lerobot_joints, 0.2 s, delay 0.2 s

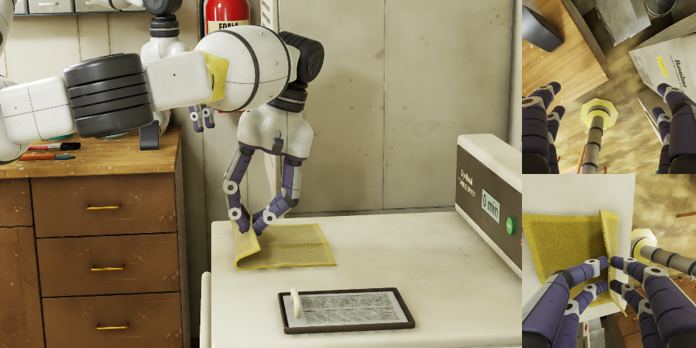R joints 104 27 -99 78 -64 99 53, 717 -214 945, -28 2 -96, -96 4 28, 1, tips 29 -12 236, 29 14 236, -29 13 236, -29 -14 235. L joints -13 130 13 114 -55 72 -5, 547 554 1008, 0 1 -100, 83 -56 0, 202, tips 29 117 235, 29 -117 234, -29 -117 234, -29 117 234. Torso joints 536. Camera 591 -1891 1471, 8 96 -25, 100 -9 -3
{"right_j1.pos": 104.0, "right_j2.pos": 27.3, "right_j3.pos": -99.2, "right_j4.pos": 77.9, "right_j5.pos": -64.1, "right_j6.pos": 99.3, "right_j7.pos": 53.1, "right_grip.pos": 0, "right_thumb_x.pos": 29.3, "right_thumb_y.pos": -12.2, "right_thumb_z.pos": 235.6, "right_index_x.pos": 29.5, "right_index_y.pos": 14.3, "right_index_z.pos": 236.3, "right_middle_x.pos": -29.5, "right_middle_y.pos": 12.9, "right_middle_z.pos": 236.4, "right_ring_x.pos": -29.5, "right_ring_y.pos": -13.8, "right_ring_z.pos": 235.4, "left_j1.pos": -13.3, "left_j2.pos": 129.8, "left_j3.pos": 13.3, "left_j4.pos": 114.4, "left_j5.pos": -55.3, "left_j6.pos": 72.3, "left_j7.pos": -5.3, "left_grip.pos": 100, "left_thumb_x.pos": 29.5, "left_thumb_y.pos": 116.9, "left_thumb_z.pos": 234.5, "left_index_x.pos": 29.5, "left_index_y.pos": -116.9, "left_index_z.pos": 234.5, "left_middle_x.pos": -29.5, "left_middle_y.pos": -116.9, "left_middle_z.pos": 234.5, "left_ring_x.pos": -29.5, "left_ring_y.pos": 116.9, "left_ring_z.pos": 234.5, "t1.pos": 535.8}

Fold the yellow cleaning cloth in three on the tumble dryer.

{"right_j1.pos": 102.6, "right_j2.pos": 25.8, "right_j3.pos": -100.3, "right_j4.pos": 74.9, "right_j5.pos": -68.3, "right_j6.pos": 96.2, "right_j7.pos": 50.8, "right_grip.pos": 0, "right_thumb_x.pos": 29.3, "right_thumb_y.pos": -9.2, "right_thumb_z.pos": 232.6, "right_index_x.pos": 29.5, "right_index_y.pos": 6.3, "right_index_z.pos": 231.3, "right_middle_x.pos": -29.5, "right_middle_y.pos": 4.9, "right_middle_z.pos": 231.4, "right_ring_x.pos": -29.5, "right_ring_y.pos": -6.8, "right_ring_z.pos": 231.4, "left_j1.pos": -13.2, "left_j2.pos": 129.6, "left_j3.pos": 13.2, "left_j4.pos": 114.3, "left_j5.pos": -55.3, "left_j6.pos": 72.4, "left_j7.pos": -5.5, "left_grip.pos": 100, "left_thumb_x.pos": 29.5, "left_thumb_y.pos": 116.9, "left_thumb_z.pos": 234.5, "left_index_x.pos": 29.5, "left_index_y.pos": -116.9, "left_index_z.pos": 234.5, "left_middle_x.pos": -29.5, "left_middle_y.pos": -116.9, "left_middle_z.pos": 234.5, "left_ring_x.pos": -29.5, "left_ring_y.pos": 116.9, "left_ring_z.pos": 234.5, "t1.pos": 534.8}
